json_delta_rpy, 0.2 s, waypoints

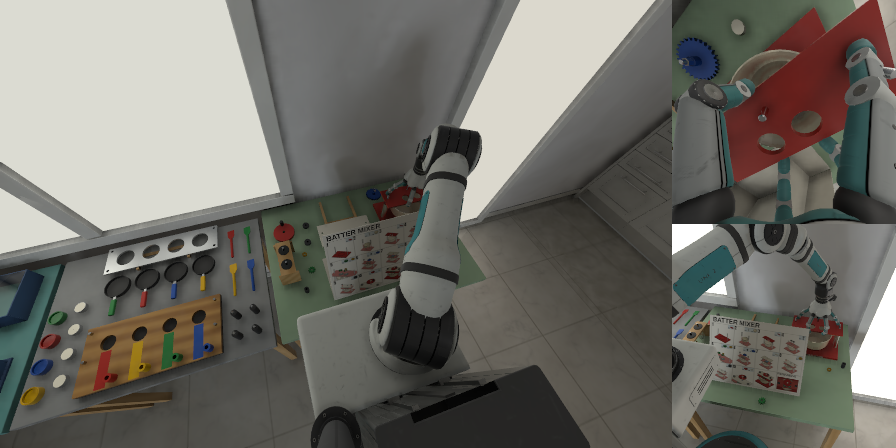R 614 -367 951, 1 -1 -100, -100 1 -1, 102, tips 0 -64 147, 99 -33 140, 33 45 147, -33 45 147, -100 -33 138. Base. Camera 12 164 1795, 54 -16 -83, -28 -96 0

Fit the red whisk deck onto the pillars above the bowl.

{"arm": {"position": {"x": -0.6, "y": 0.7, "z": -5.3}, "rotation": {"roll": 0.0, "pitch": 0.0, "yaw": -0.1}, "grip": 0.55, "thumb": {"thumb_x": 0.0, "thumb_y": 26.8, "thumb_z": -3.8}, "index": {"index_x": -5.4, "index_y": 2.4, "index_z": 3.0}, "middle": {"middle_x": 2.8, "middle_y": -22.9, "middle_z": -4.0}, "ring": {"ring_x": -3.6, "ring_y": -20.9, "ring_z": -3.0}, "little": {"little_x": 5.4, "little_y": 2.4, "little_z": 3.3}}, "base": {"forward": 0.1, "left": -0.2, "turn_left": 0.0}}
